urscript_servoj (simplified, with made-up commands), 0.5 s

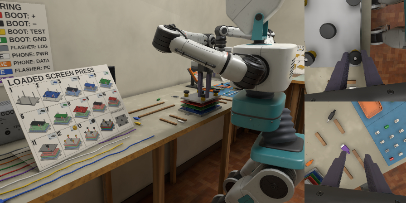R joints 146 67 -123 122 117 -96 101, 341 -303 147, 0 0 -100, -78 -63 0, 40. L joints 113 23 -90 124 -67 86 7, 285 48 101, 0 0 -100, -100 6 0, 27. Torso joints 283. Base. Camera -136 1072 390, 56 -78 -28, -82 -58 -1
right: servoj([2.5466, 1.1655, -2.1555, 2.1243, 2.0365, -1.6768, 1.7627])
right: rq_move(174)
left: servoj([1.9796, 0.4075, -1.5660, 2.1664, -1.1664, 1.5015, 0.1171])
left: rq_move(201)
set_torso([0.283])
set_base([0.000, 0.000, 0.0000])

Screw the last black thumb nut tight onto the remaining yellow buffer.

right: servoj([2.5457, 1.1646, -2.1557, 2.1238, 2.0363, -1.6761, 1.7626])
left: servoj([1.9366, 0.4099, -1.5285, 2.1660, -1.1883, 1.5384, -0.2653])
left: rq_move(216)
set_base([0.000, 0.000, -0.0004])
